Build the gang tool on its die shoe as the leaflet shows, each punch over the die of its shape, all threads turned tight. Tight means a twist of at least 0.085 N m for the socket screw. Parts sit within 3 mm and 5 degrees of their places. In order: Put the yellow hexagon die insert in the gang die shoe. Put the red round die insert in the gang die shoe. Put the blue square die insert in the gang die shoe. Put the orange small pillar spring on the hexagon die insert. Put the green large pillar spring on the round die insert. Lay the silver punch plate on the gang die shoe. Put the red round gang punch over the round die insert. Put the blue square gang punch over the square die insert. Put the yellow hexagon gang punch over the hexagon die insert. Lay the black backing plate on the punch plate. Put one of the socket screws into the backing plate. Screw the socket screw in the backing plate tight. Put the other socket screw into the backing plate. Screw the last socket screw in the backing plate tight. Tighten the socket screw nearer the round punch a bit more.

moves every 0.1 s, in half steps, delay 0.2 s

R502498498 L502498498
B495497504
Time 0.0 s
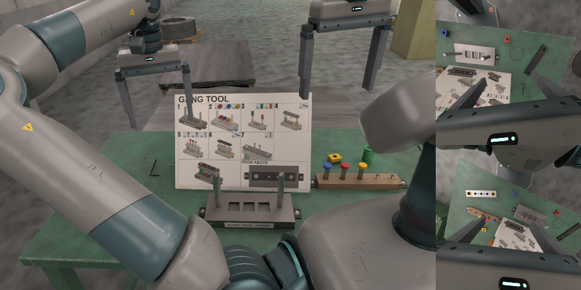C533 R554566390500600500401500484128e637515384 L458586409501600500401501484128e419537336

B484490512
R506498493 B472481521
B466476527
B467477526
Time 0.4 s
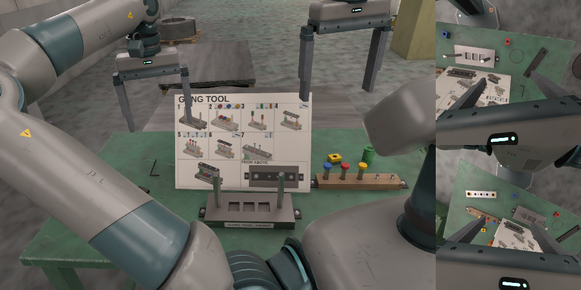C533 R555566386501600499402501481128e640515381 L458587401501600499402501480128e423537325

B476484519
B489493508
hold
hold
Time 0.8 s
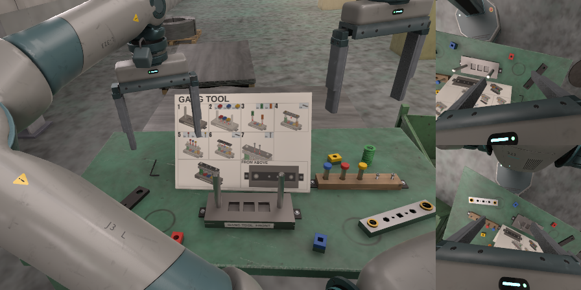C533 R562565374500600500403500475128e644515376 L464585384501600501403501475128e431537309

hold
hold
hold
hold
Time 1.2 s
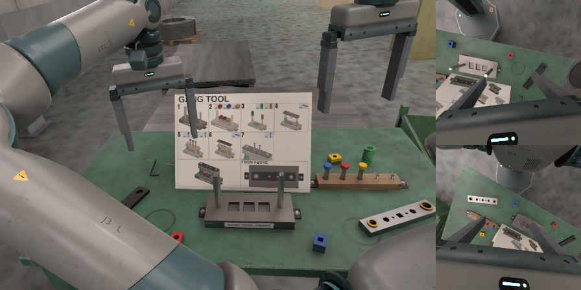C533 R560566376500600500403500475128e643515377 L462586386501600500403501475128e430537309

hold
hold
L503498499
hold
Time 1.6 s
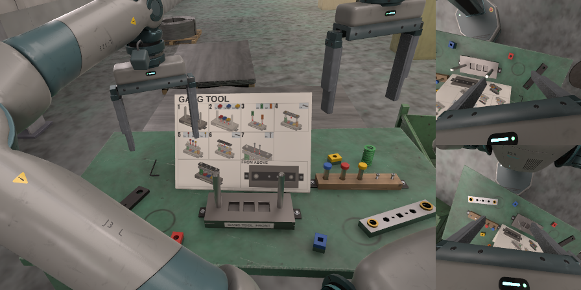C533 R560566376500600500403500475128e643515376 L462586386501600500403501475128e430537309

hold
R504500499500500500497 L503500497500498500495
R507510511 L501516496499490502500e490514505
R511524524500500500495 L500536492499478502488e480528504
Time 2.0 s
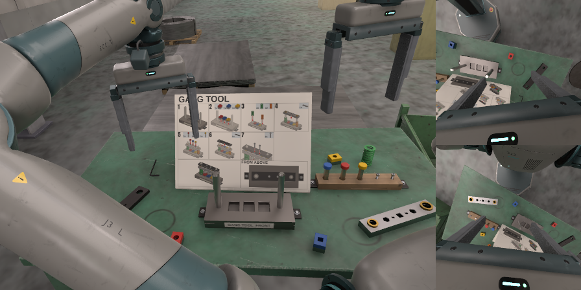C533 R560566375500600500403500475125e643515376 L463586385501600500403501475123e430537309

R518544543502502501500 L500566487501462503500e469540499
R523558560502502501493 L498592480501446503486e459556496
R527572573500504500500 L499612477500434500500e456562493
R531582583500504500493 L498624474500426500487e452574493
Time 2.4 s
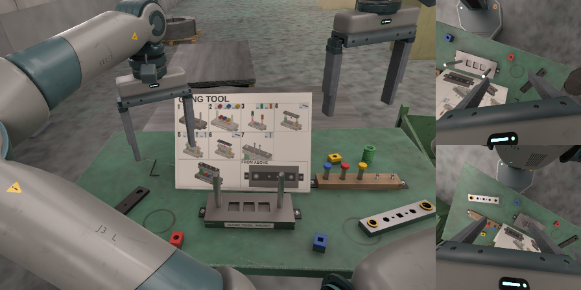C533 R563572382500600500403500476113e646519380 L462596384500600500410500456097e426543309

R533588588 L498630472501424498500
R533590590502502501493 L498630472500424500490
R535590588502504501500e531558549 L500622473500428500500e462574494
R535588590502504501494e530556545 L499612475500434500492e465576499
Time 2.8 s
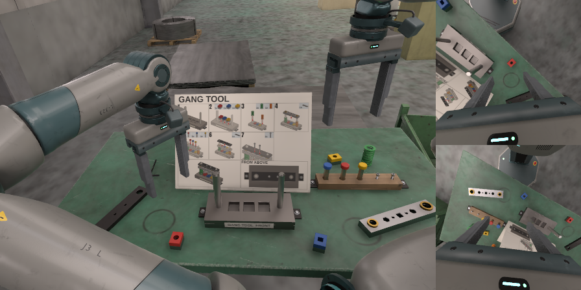C533 R568587397500600500403500478099e652528390 L461618379500600500438500422074e418555307

R535590590500504500500e527556542 L500598479502444501500
R533590590500504500493 L499586483503454499497
R533590588 L500570487500464500500e484540499
R533588588502504501493 L501556490500472500500e486540504
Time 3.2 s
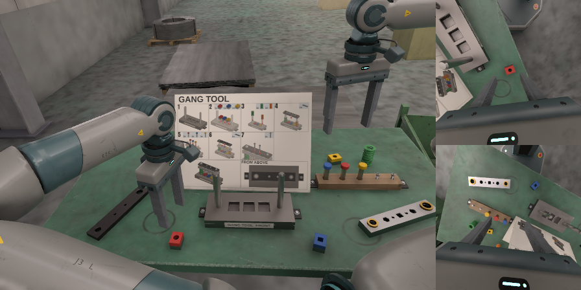C533 R573603413500600499402500480086e657538397 L461636376500600500469500405063e413566306

R535590590 L502538492500482500500e488534505
R535590590502504501494 L504526495
R533588588 L503512497500496500500
R532586585502504501495
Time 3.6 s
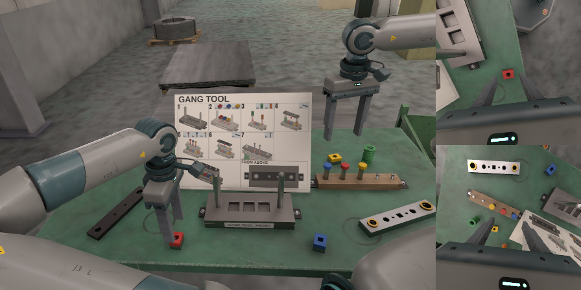C533 R579619428500600499402500482073e660548404 L461645375500600500482500402063e411572306

R529582580e504552526
R528576572502502501496
R523566560502502501500 L501498498
R520558550
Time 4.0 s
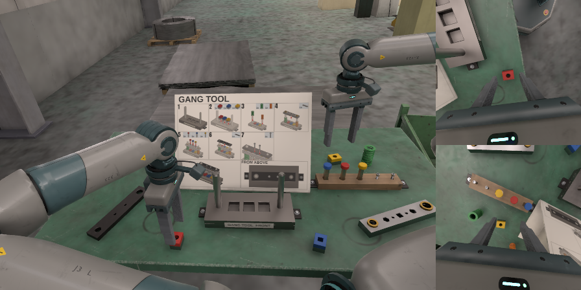C533 R584633442500600499401500483064e662558409 L461646375500600499482499402063e411573306

R515548540502502501500
R512540529
R509530519
R505520510
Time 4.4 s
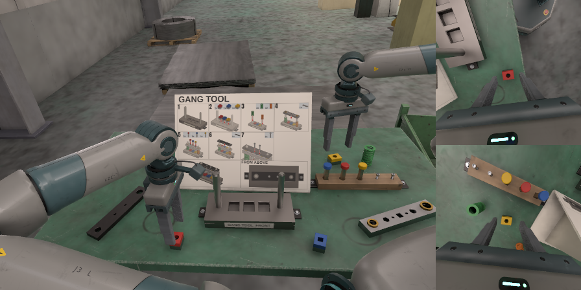C533 R587643450500600499401500485064e662564411 L461646375500600500482499402063e411573306

R503510503
hold
hold
hold
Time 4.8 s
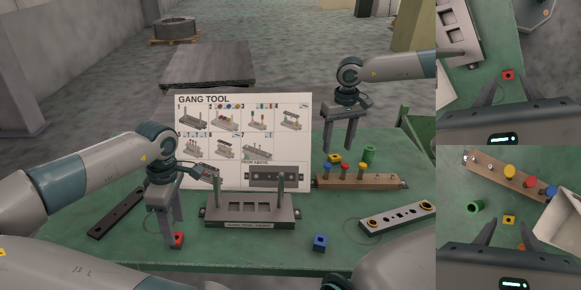C533 R587645452500600500401500485064e662565412 L461646375500600499482499402063e411573306

hold
hold
L503496499
R503498497 L503496497
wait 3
R501512498
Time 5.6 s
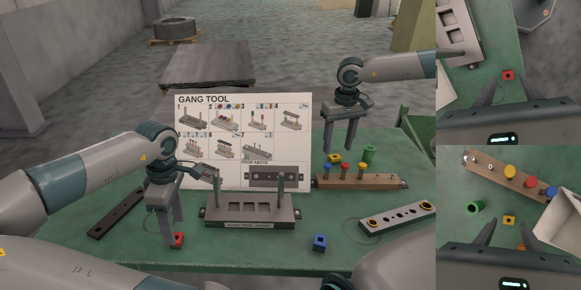C533 R587645452500600500401500485064e662565412 L461645374500600499482499402063e411573306

R501526498
R503538499e493514508
R502538501
R502532501
R501522498
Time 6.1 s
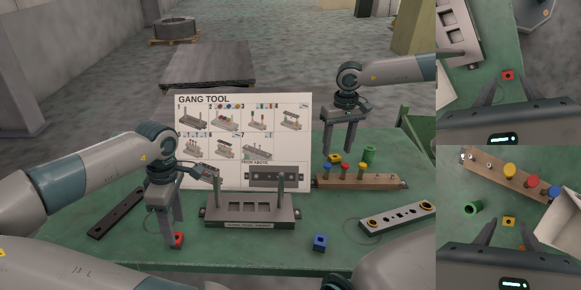C533 R587650452500600500401500485064e662567413 L461645374500600499482499402063e411572306

hold
R503504499
hold
R503500499500500500460
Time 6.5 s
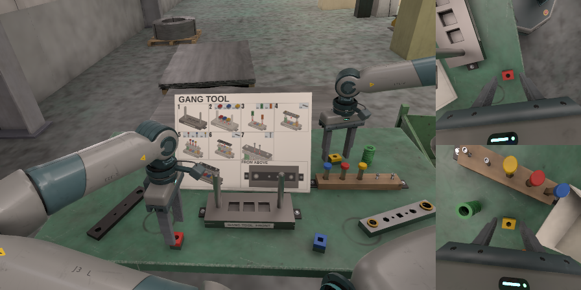C533 R587654452500600500401500485064e662569413 L461645374500600499482499402063e411572306

R501498498500500500460
R501498498500500500460
R501498498500500500465
hold
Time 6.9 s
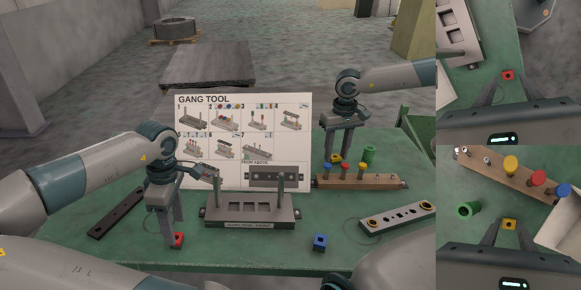C533 R587654452500600500401500485035e662569414 L461645374500600499482499402063e411572306

hold
R503480499
R503460499
R503428499
R501404498
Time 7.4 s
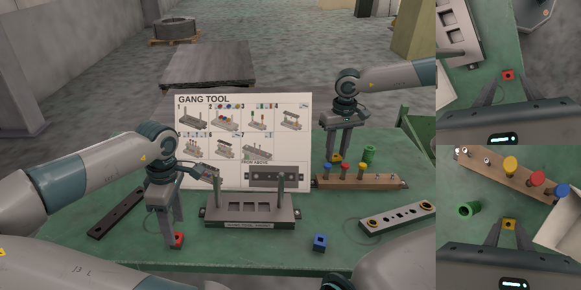C533 R587652452500600500401500485036e662568413 L461645374500600499482499402063e411573306

R501382498e491448481
R501370498e488442477
R501362498e484440476
R497360495500502500500e480442477
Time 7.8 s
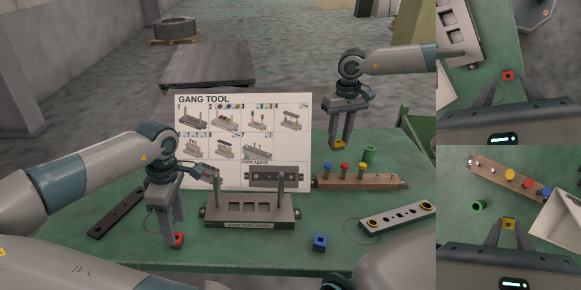C533 R587634452500600500401500485036e662560410 L461645374500600499482499402063e411572306

R491362489500508500500e472440477
R481366480500516500500e464438474
R465374466501530498500
R446388452501542498500
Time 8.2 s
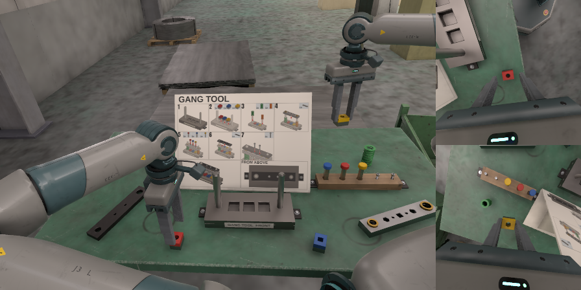C533 R586610451500600500401499489036e658549405 L461645374500600499482499402063e411572306

R427410438501556498500
R414432425502568501500e430436468
R407458417500576500500e429438465
R401476413499580502500e425442464
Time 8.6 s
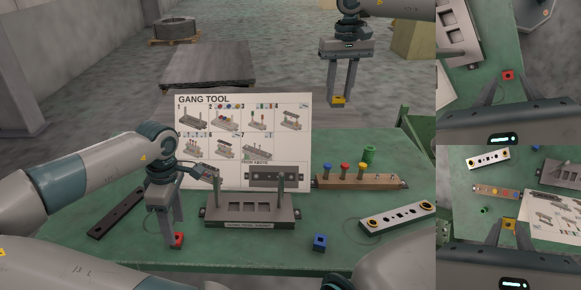C533 R574594441501600500402501519036e648538400 L461645374500600499482499402063e411573306

R398490412499582502500e421450465
R398498412499582502500e416452461
R398504410500582500500e411454456
R398504410500582500500e409456451
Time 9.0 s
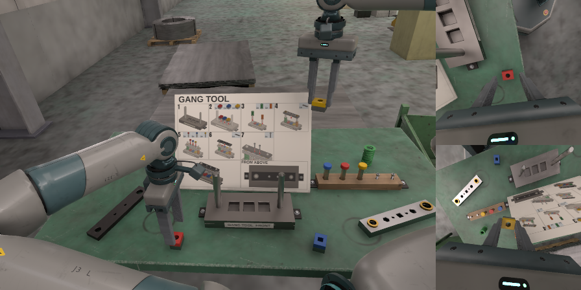C533 R556591427501600500422501563036e634528393 L461645374500600499482499402063e411572306

R398512412501582503500e405460449
R400520412501580503500e405466448
R407540417499576502500e405476449
R413558423499572502500
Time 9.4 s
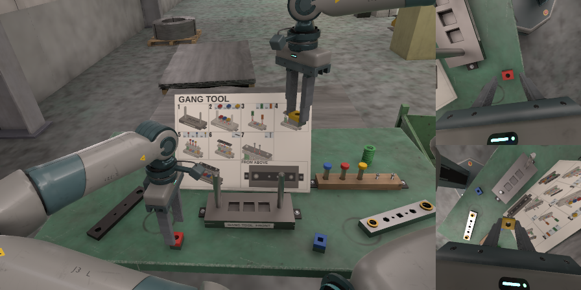C533 R538594412501600500461500592036e618520384 L461645374500600499482499402063e411572306

R426580435499562502500
R439598446501550503500
R458614460500536500500e431516493
R473620473500524500500e439524506
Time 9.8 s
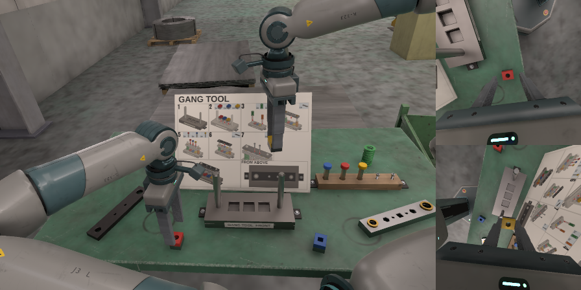C533 R524606400501600500498500600036e603518377 L461645374500600499482499402063e411572307

R488616486e449528516
R496608492499506502500e460532521
R501594496
R503582497
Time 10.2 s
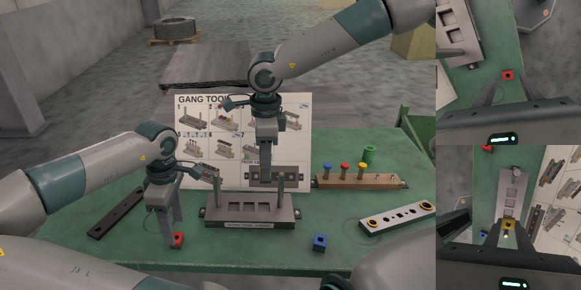C533 R520627397501600500509500600036e594522379 L461645374500600499482499402063e411572307

R503564499
R503552499e482528524
R503538499e490526526
R503526499e496524526
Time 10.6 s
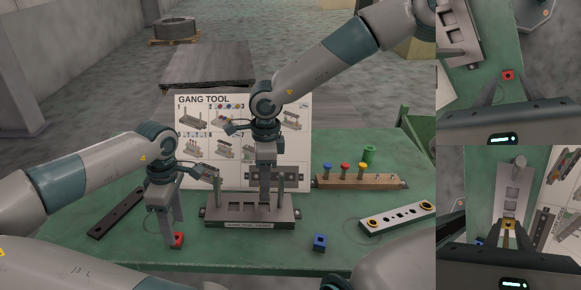C533 R519640397500600499510500600036e591527382 L461645374500600500482499402063e411572307

R503516499e498518520
R503510499e496514513
Re496508507
R503500499
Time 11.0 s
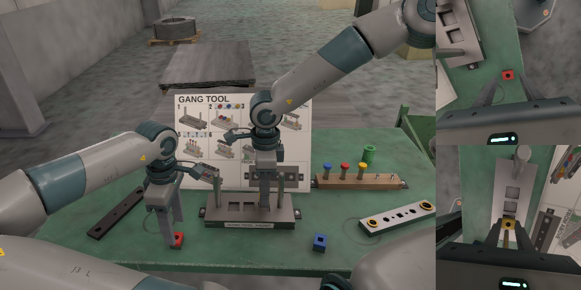C533 R520644397500600499510500600036e590530386 L461645374500600499482499402063e411572307

hold
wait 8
R503502499
R503506499
R503510499
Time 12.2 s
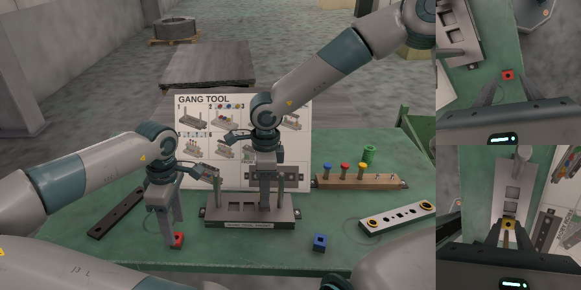C533 R520644397500600500510500600036e590530386 L461645374500600499482499402063e411572307

R503510499
R503510499
R503510499
R503510499
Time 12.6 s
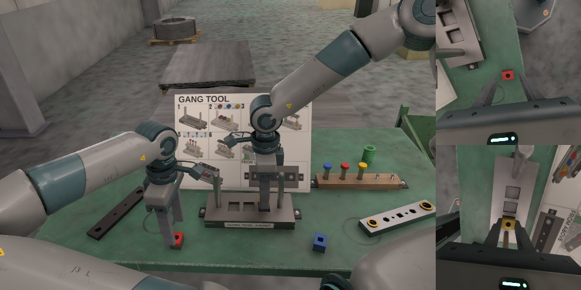C533 R520647397500600500510500600036e589531386 L461645374500600499482499402063e411572307

R503512499
R503510499
R503508499e498514514
R503504499e500514515
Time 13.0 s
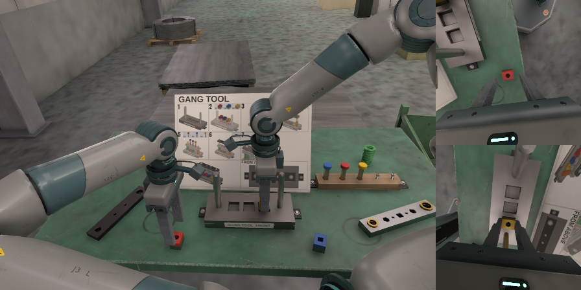C533 R520649397500600500510500600036e588532387 L461645374500600499482499402063e411572307

Re501512511
hold
hold
hold
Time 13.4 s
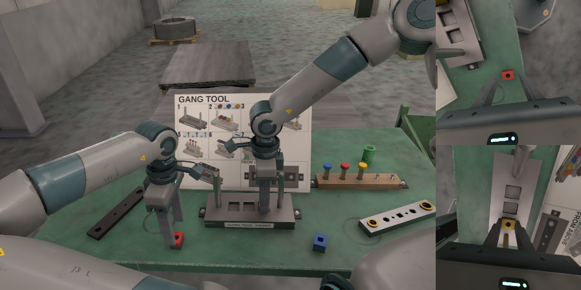C533 R520650397500600500510500600036e589533388 L461645374500600499482499402063e411572307

R503500499500500500513
hold
hold
hold
R503496499 L503498499
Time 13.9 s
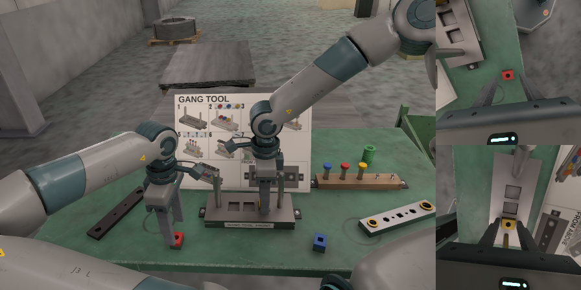C533 R520650397500600500510500600049e589533388 L461645374500600499482499402063e411572307

R503482499 L503510499
R503462499 L503526499
R503432499 L501536498
R503406499 L501540498
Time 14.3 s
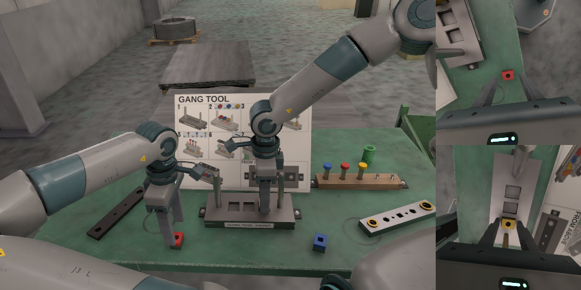C533 R520648397500600500510500600049e590532388 L461647374500600500482500402063e411573307

R504380501 L501532498
R511368505e541460475 L503524499
R524364512
R539370523 L503504499500500500460
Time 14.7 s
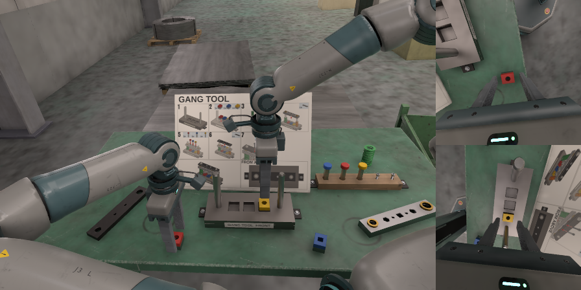C533 R520629398500600500510500600049e597526384 L460653374500600499482499402063e410576308

R560384537 L503500499500500500460
R577400549500500500503 L503498499500500500460
R596424561e585488510 L503498499500500500464
R606446571e588494513
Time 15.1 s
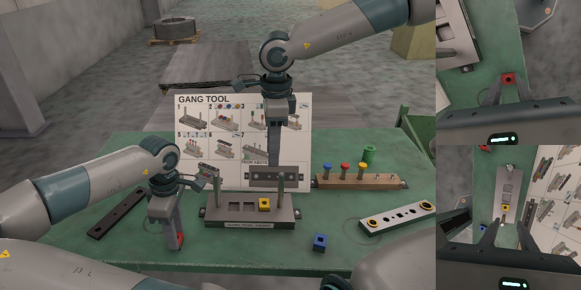C533 R528609403500600500510500600052e609520382 L460654374500600499482499402036e410576308

R613468575
R617482576
R618492579
R618496579501500498503e595536538
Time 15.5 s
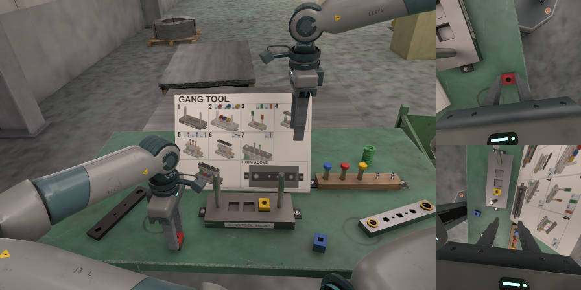C533 R547602416499600500510500600052e626520385 L460654374500600500482500402036e410576308

R618498579e593542537
R618496579e587540529
R618496579
R617498576e581550529
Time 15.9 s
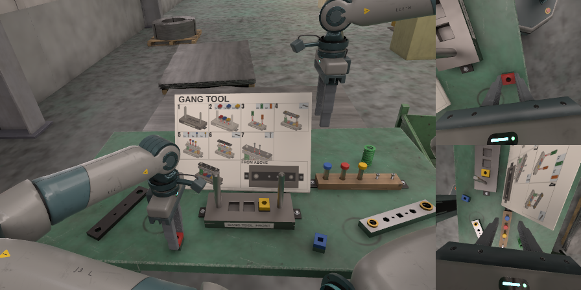C533 R567601429500600500509500600055e643526390 L460654374500600499482499402036e410576307

R610500572e575552528
R603502567501500498503
R590502560
R579504550
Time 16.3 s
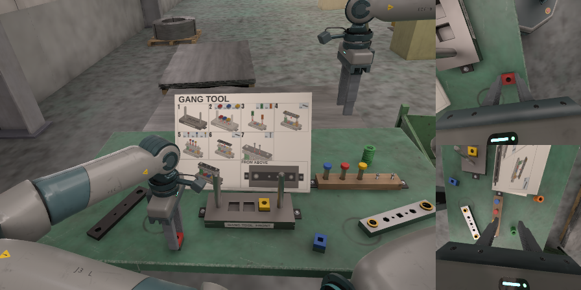C533 R586601442500600500509500600057e657534394 L460654374500600500482500402036e410576307

R565506541
R551508532
R535510521
R524512512
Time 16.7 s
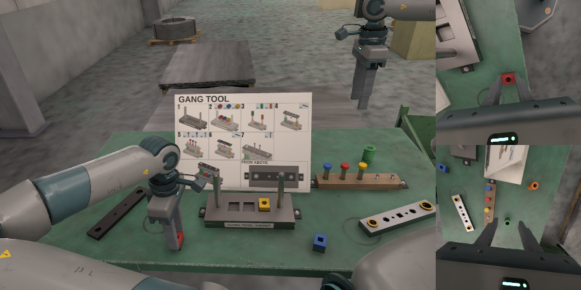C533 R598602450500600500509500600058e663538395 L461654374500600500482500402036e410576307

hold
R506504502
hold
hold
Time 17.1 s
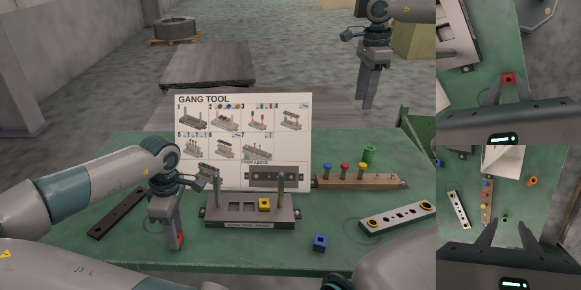C533 R601604452501600500509500600058e665540396 L461654374500600500482500402036e410576307

hold
L501482498
L501462498e505480497
L500432500
L502406501
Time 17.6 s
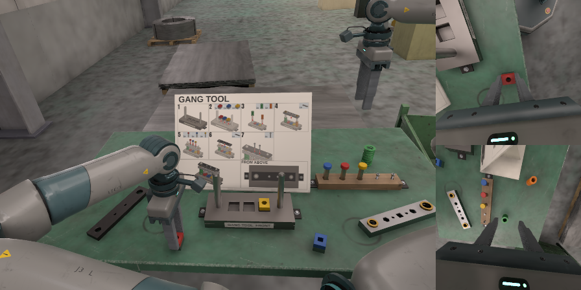C533 R601604452501600500509500600058e665540396 L460653374500600499482499402036e410576307

L510386503
L517376507e522442509
L534376519500498500500e532430527
L551382531e541422544
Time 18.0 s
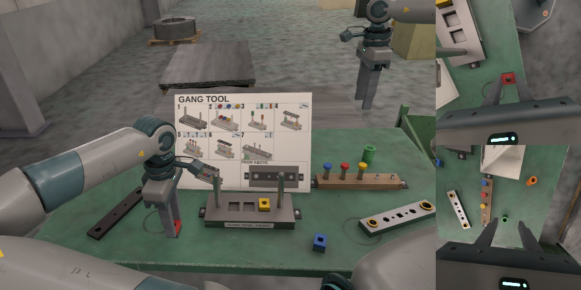C533 R601604452501600500509500600058e665540396 L461637375500600500482500402036e412569306

L571398541499496502500e550418562
L585412551499494502500e558420575
L594424556502494501500e567424581
L600432562502494501500e573430583
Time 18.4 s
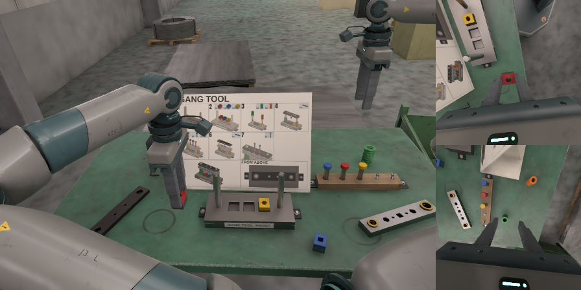C533 R601604452501600500509500600058e665540396 L470618380500600499484499401036e420555315

L602442563502494501500e578436585
R501498496 L604458564501494498500e580446586
L594500556501494498500
L576548547
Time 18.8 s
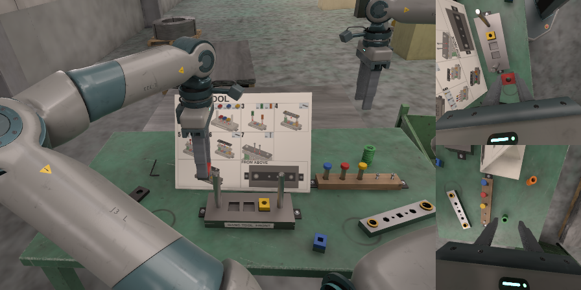C533 R601604452501600500509500600058e665540396 L487607391499600499488499401036e434543329

L548590527
L522610511e499538544
L506612502e489542530
L499606496e488540526
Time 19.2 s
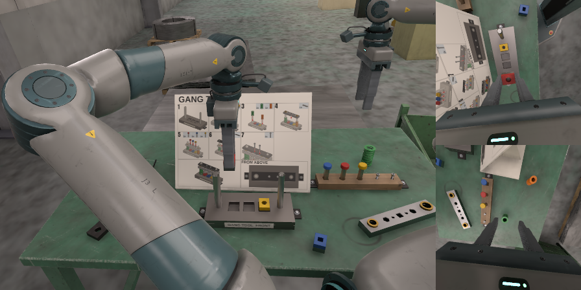C533 R601604452501600500509500600058e665540396 L499615399499600499490499401036e439544340

L499590496
L499578496
L501562498
L501548498
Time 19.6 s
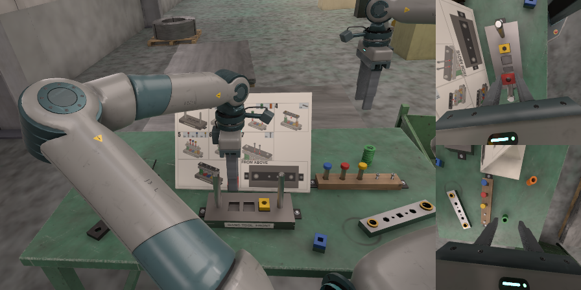C533 R601604452501600500509500600058e665540396 L499633399500600500490500400036e437550344

L501534498
L501524496
L501516496
L499510497
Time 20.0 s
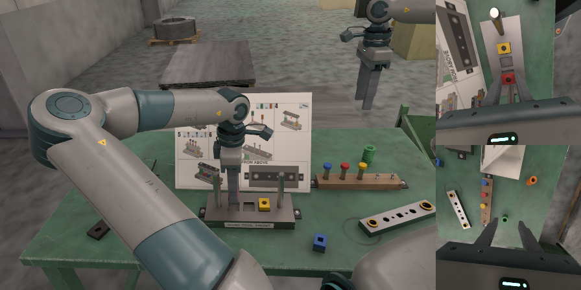C533 R601604452501600500509500600058e665540396 L499642399500600500490500401036e437554346

L499504497
hold
L501498498
hold
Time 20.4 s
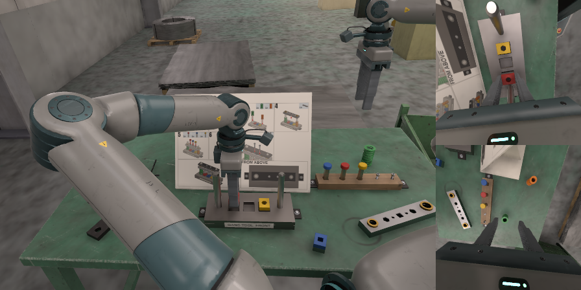C533 R601604452501600500509500600058e665540396 L499644399500600500490500401036e436555346

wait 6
L501500498500498500500
L499504497
L499508497
L499510497
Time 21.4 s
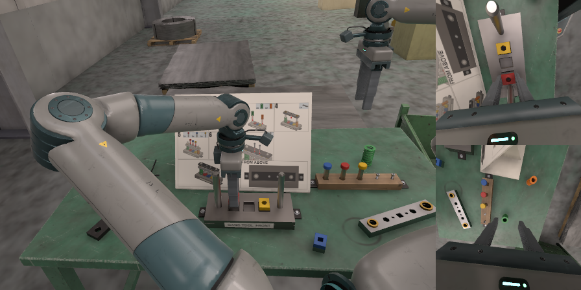C533 R601604452501600500509500600058e665540396 L499645399500600499491499400036e436555347

L501510498
L501510498
L501510498e503500505
L501510498
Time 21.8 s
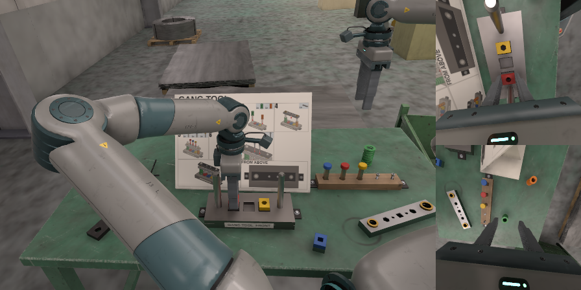C533 R601604452501600500509500600058e665540396 L499647399500600499491499400036e436556347

L501510498
L501510498
L501508498
hold
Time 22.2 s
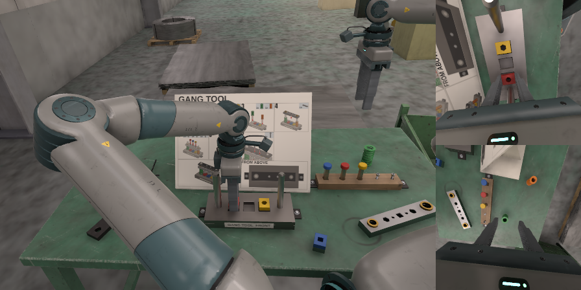C533 R601604452501600500509500600058e665540396 L499649399500600499491499400036e436556348

hold
L501500498500500500513
hold
hold
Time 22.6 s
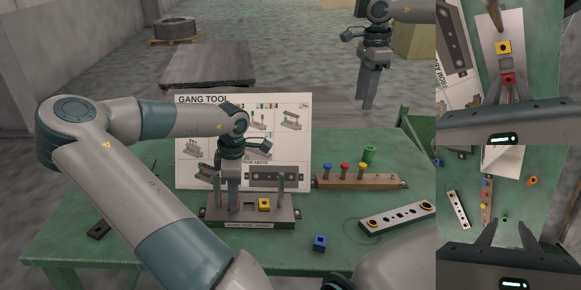C533 R601604452501600500509500600058e665540396 L499650399500600500491500400047e436557348

hold
R499498497
R490498505500508500500 L501484498
R477502514500520500500 L501464498
R456516528500538500500 L501434496
